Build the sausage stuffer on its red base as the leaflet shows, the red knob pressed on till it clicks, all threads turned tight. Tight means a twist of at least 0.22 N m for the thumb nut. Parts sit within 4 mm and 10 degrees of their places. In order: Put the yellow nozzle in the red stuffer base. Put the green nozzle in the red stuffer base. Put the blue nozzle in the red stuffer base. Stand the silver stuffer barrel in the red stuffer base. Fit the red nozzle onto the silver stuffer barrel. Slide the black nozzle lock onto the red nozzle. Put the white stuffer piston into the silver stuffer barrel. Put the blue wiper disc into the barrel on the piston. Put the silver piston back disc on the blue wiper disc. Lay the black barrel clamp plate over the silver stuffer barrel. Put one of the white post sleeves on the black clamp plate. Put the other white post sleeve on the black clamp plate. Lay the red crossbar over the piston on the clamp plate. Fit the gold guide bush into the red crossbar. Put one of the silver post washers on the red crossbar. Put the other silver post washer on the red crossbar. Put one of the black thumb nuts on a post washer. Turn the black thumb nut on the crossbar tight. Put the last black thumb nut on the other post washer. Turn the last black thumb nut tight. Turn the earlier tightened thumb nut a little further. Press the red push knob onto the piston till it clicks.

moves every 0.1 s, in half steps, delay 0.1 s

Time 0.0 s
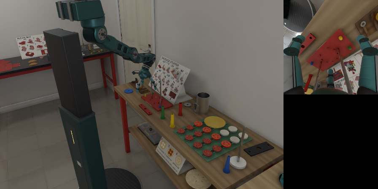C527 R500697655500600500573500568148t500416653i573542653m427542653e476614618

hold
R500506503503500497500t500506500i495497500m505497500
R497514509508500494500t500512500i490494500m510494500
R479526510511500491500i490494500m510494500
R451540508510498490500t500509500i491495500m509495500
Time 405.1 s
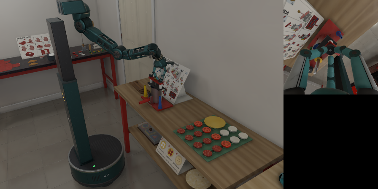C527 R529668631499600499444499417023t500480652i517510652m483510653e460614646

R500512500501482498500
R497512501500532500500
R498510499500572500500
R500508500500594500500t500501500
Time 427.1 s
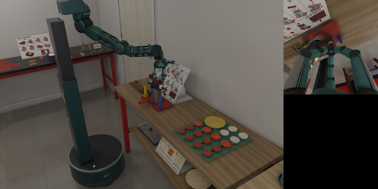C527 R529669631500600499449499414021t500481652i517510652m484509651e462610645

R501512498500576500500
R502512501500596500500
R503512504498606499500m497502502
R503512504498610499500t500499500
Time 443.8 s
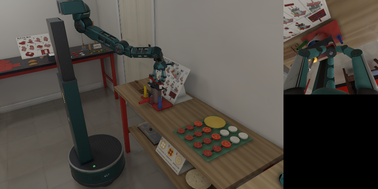C527 R529672632500600500441500419029t500477653i520512652m481511652e459615646

R502500501500552500500t500516493i480488490m518489490
R500500500498552499500t500518492i479488488m520488488
R499498502498554499500t500519491i477486487m523487486
R499498502500554500500t500520490i476486486m524486485
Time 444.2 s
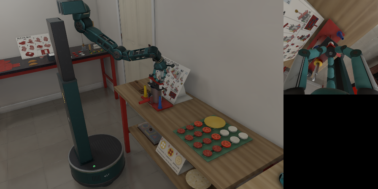C527 R529672631500600500414500449027t500478652i519511652m481511652e455624650

R500498500500552500500
R499498502500548500500
R499498502498532499500
hold
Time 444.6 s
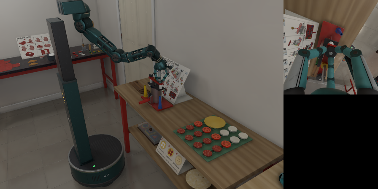C527 R529672631500600500402500480027t500478652i519511652m481511652e452629653

hold
hold
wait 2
R498496504
hold
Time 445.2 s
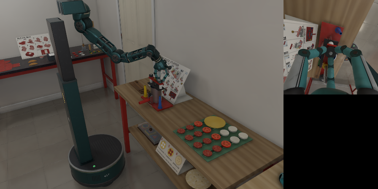C527 R529672631500600500402500480027t500478652i519511652m481511652e452629653

hold
Rt500516493i482489490m518489490
Rt500505498i494496497m506496497
Rt500499500i501500500m499500500
Rt500499500
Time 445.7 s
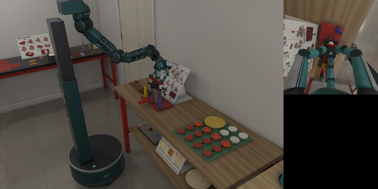C527 R529672632500600500402500480030t500476652i521512652m480511652e452629654

Rt500499500i501501500m499501500
Rt500498500i501501500m498501500
Rt500497500i502501500m497501500
Rt500498499i501501499
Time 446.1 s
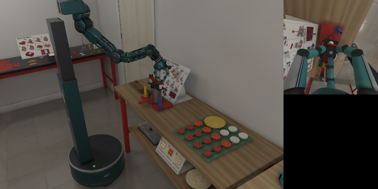C527 R529671632500600500402500480034t500474653i522513653m479512652e452629654

Rt500500499
Rm499501500
R500500500500494500500t500500501i501501500
R501500498502464501500t500499501m499501500
R501500498502432501500
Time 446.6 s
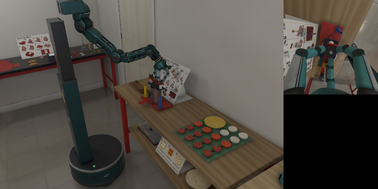C527 R529672632500600500403500475037t500473652i523513652m477513652e453627652

R501500498500418500500
R501500498501418498500
R500498500503424499500
R500498500500430500500
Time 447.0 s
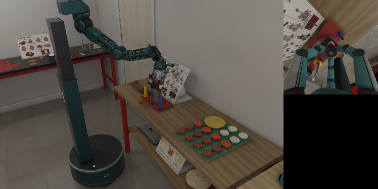C527 R529672632500600500435500424038t500473653i524514652m476514652e459616646

R500498500500446500500
R500498500500474500500
R498500499500494500500
hold
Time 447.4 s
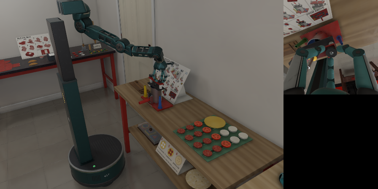C527 R529671632500600500461500408038t500473653i524514652m476514652e463606644

R500500500
hold
hold
hold
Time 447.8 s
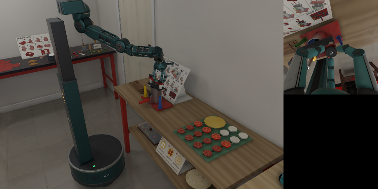C527 R529671632500600500461500408038t500473653i524514652m476514652e463606644

hold
hold
R500502500
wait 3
Rt500505500i497498501m504498500
R500498500500502500500
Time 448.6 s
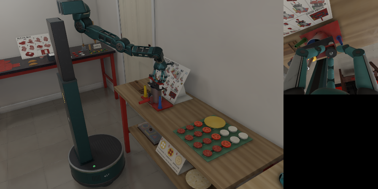C527 R529672632500600500461500408038t500473653i524514652m476514652e463606644

R500498500500504500500t500505500i496498500m504498500
R500500500500506500500t500505500i495497500m504498500
R500502500500520500500t500501499i498499499m501499499
R500502500500536500500t500508496i489494495m510494495
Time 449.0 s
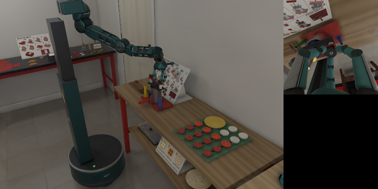C527 R529671632500600500457500410030t500478653i521512653m479512653e462609645

R500500500500546500500t500515492i480488489m520489489
R500500500500550500500t500521489i474485484m525486485
R500500500500552500500
R499498502500550500500t500520490i477487486
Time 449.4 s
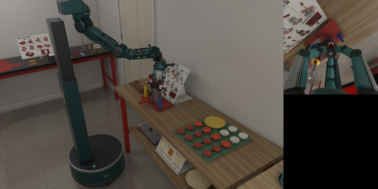C527 R529672631500600501425500433026t500478652i518510651m480511652e457620648

R501498503500538500500i478487487
R499498502500526500500t500519491i477487486
R497498501498520499500
R496498500498520499500
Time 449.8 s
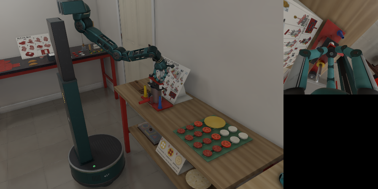C527 R530672632500600500413500451026t500481651i520511652m480511652e455624650

R498498499502496501500
R498498499502488501500
hold
Rt500516492i475486485m525486485
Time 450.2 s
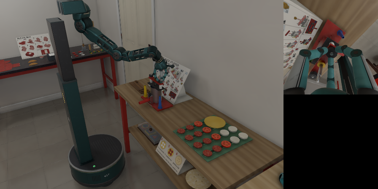C527 R530672632500600501414500448026t500482651i520511652m480511652e455623650

hold
Rt500510495i484491492m516491492
Rt500502499i497498499m503498499
Rt500499500i501500500m499500500
Rt500499500i501501500m499501500
Rt500498500i501501500m499501500
Rt500498500i502501500m498501500
Rt500498500i502501500
Rt500498499
Rt500499500
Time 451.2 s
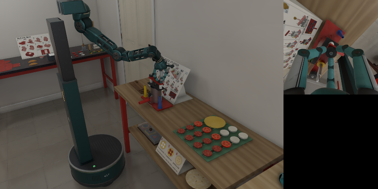C527 R529671631500600501414500449035t500476651i524514653m477513652e455624650

Rt500498500
R497500501500486500500t500497501
R496500500498452499500
R496500498498428499500t500498501m499500500
R499500497500430500500
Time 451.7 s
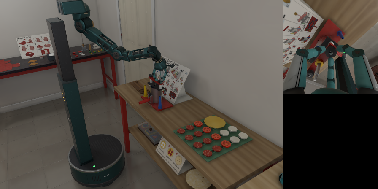C527 R529672632500600500429500430037t500474652i524514653m477513652e458618647

R501500498500438500500t500499500
R500500500500452500500t500499500
R499498502500476500500
hold
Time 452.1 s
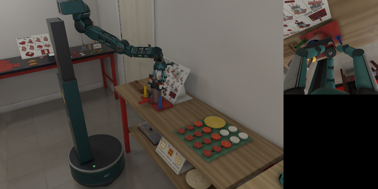C527 R529672631500600500464500407038t500472652i524514653m476514652e463606644

hold
R500500500500500500500
hold
hold
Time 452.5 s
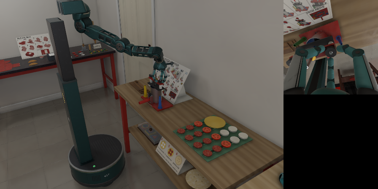C527 R529672631500600500464500407038t500472652i524514653m476514652e463606644

hold
R502498501t500502500i498499500m502499500
R502500501500502500500t500505500i496497500m504498500
R502500501500504500500
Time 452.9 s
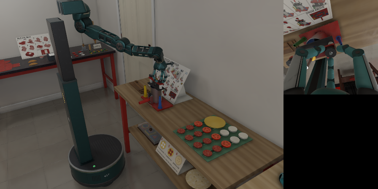C527 R529672631500600500463500407035t500474652i523513653m477513652e464605644

R500500500500508500500t500505500i495497500m504498500
R500500500500522500500t500505500i499500500m504498500
R500500500500538500500t500504499i495497498m505497498
R500500500500548500500t500511495i485491492m515492493
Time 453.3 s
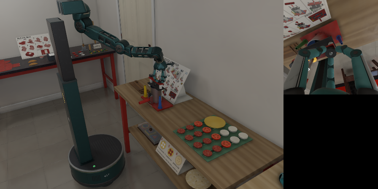C527 R529672632500600500448500414030t500477653i521512653m480512653e461612645

R500500500500552500500t500518490i475486485m523487486
R500500500500552500500
R500500500500552500500t500520490i476486485m524486485
R499498502500554500500i477487487
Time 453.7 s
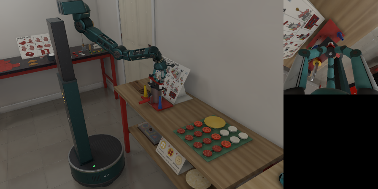C527 R529672631500600500417500444026t500479651i518511651m480511652e456622649

R499498502498552499500t500519491
R497500501498540499500t500517491i476486485m525485484
R496500500500528500500
R498498499500494500500
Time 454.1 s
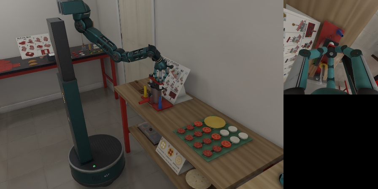C527 R529672632500600500406500466026t500479652i520511652m482510651e453627652

Rm522487486
hold
hold
hold
Rt500513494i481489490m516491491
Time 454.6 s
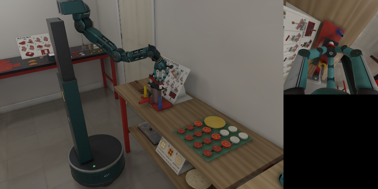C527 R529672632500600500409500459030t500477652i521512653m480511652e454626651

Rt500504499i494497498m505497498
Rt500499500i501500500m499500500
Rt500499500i501501500
Rt500498500i501501500m499501500
Rt500498499i502501499m499501499
Rt500497499i502501499m498501499
Rt500498500i502501500
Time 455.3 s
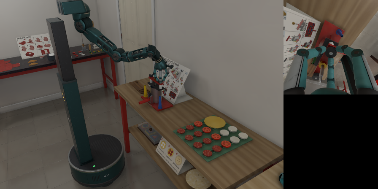C527 R529672631500600500409500459035t500474651i523513652m478513652e454626651

Rt500499500
hold
R500496500i501501500m499501500
R500480500t500499501m499501501
R499462502t500498501m498501501
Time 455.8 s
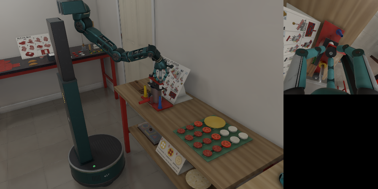C527 R529670631500600500409500459037t500474651i524514652m477513651e454625651

R496446503500498500500
R488436509500494500500
R468434526500490500500
R448440547500484500500
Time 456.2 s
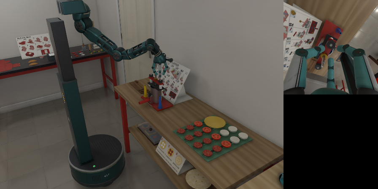C527 R526656634501600500411501455039t500472652i525514652m476514652e454625651

R439458567501480503500
R443478581501476503500
R459510589501476503500
R475538589501478503500
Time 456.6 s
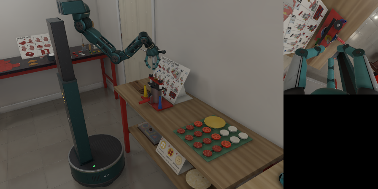C527 R514653653501600499420500439039t500472652i525514652m476514652e450633658

R489554567501482503500
R499558540502486501500
R503550520
R502534508500496500500
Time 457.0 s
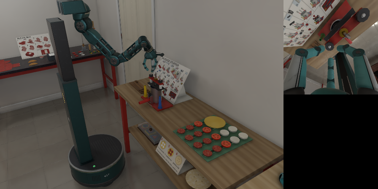C527 R514663661500600500426500433039t500472652i525514652m476514652e445639664

R499520502
R499512502
R500506500
hold
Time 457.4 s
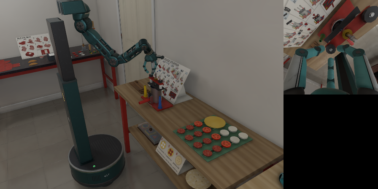C527 R514666662500600500426500432039t500472652i525514652m476514652e444640665

hold
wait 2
R497498501500498500500
R497500501500496500500
R498500499500496500500
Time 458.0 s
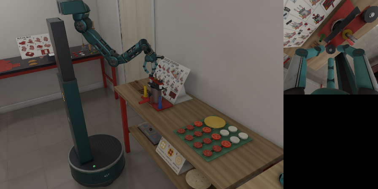C527 R513666661500600500427500431039t500472652i525514652m476514652e444640665

R500502500502496501500
R500508500502496501500
R500516500500496500500
R500524500500494500500
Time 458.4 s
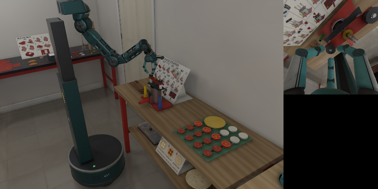C527 R513668661500600500429500429039t500472652i525514652m476514652e444640665

R499526502
R500518500
hold
hold
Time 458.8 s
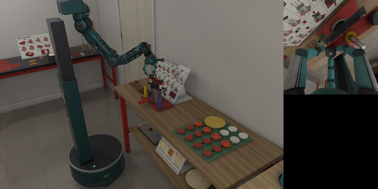C527 R513672661500600500431500428039t500472652i525514652m476514652e443641665

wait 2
R499500502t500504500i496498500m504498500
hold
R499500502498502499500t500505500i496498500m504498500
R500498500498508499500t500504500i496497500m504498500
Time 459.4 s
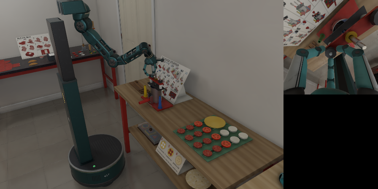C527 R513672662500600500430500428032t500476652i521512652m479512652e443641665

R500498500500522500500t500499500i496498500m504498500
R500500500500536500500t500499500i495497500m499500500
R500500500500544500500t500508497i491495496m509495496
R502500501501548498500t500516494i482490490m519489490
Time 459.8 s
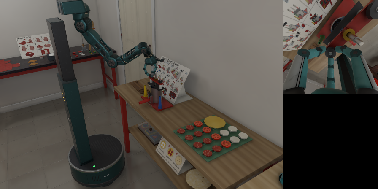C527 R513672661500600500418500443031t500475653i519511653m479512653e441643667

R501500503501550498500t500522490i476486484m527484484
R501500503500550500500
R501498503500550500500
R501498503500548500500t500518491
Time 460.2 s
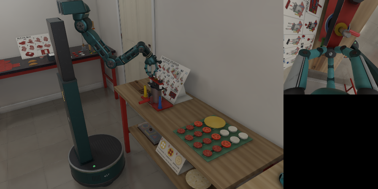C527 R513672661500600500403500477026t500479652i518510652m480512652e438645670

R501498503500530500500i476486484
hold
R499498502498502499500i476487485m526486484
hold
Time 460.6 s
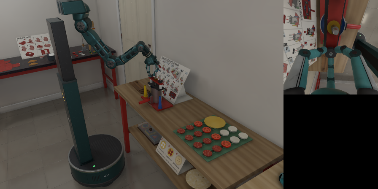C527 R513672661500600500400500495026t500479652i518510652m480512652e438645671

hold
Rt500509496i487493493m514493493
Rt500500501i499500500m500500501
Rt500499500i501500500m499500500
Rt500498500i501500500m499501500
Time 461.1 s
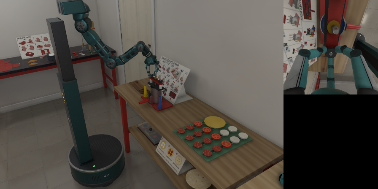C527 R513672661501600500400501495030t500478653i520512653m479512653e438645671

Rt500498499i501500499m499501499
Rt500498499i501501499m498501499
R500500500t500497500i502501500m497502500
Rt500498500i502501500m498501500
hold
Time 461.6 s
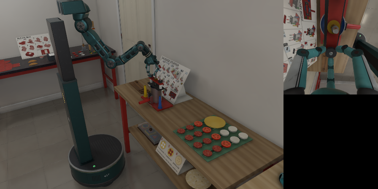C527 R513672661501600500400501495035t500475652i522513652m476514652e438645671

Rt500499500i502501500
R500500500500486500500
R499500502500460500500t500498501
R499500502500442500500
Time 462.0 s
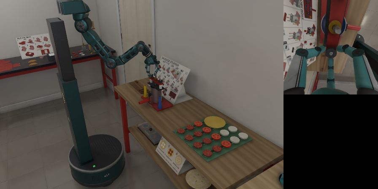C527 R513672662500600500403500475038t500473652i524514653m476514652e438645670

R500500500502436501500
R501500498502436501500
R501500498500438500500
R500498500500452500500
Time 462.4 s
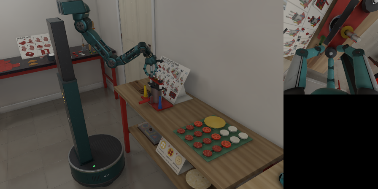C527 R513672662500600500425500434039t500472653i524514653m476514652e442642666

R499498502500476500500
R500500500
hold
hold
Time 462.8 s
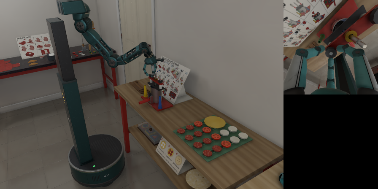C527 R513672662500600500429500429039t500472653i524514653m476514652e443641665

hold
R500500500500502500500t500506500i496497500m504498500
R500500500500504500500
R500500500500504500500t500506500i496497500m504498500
R500500500500506500500t500506500i495497500m504498500
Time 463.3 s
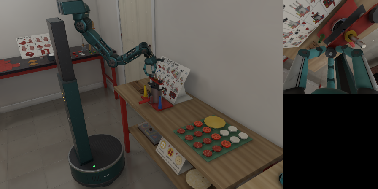C527 R513672662500600500428500431031t500477653i521512653m478513653e442641665

R500500500500520500500t500501500i499499500m501500500
R498500499500534500500t500508496i490494495m510494495
R498500499500542500500t500514493i482490490m518490490
R499500502500546500500t500515493i481489490m519489490
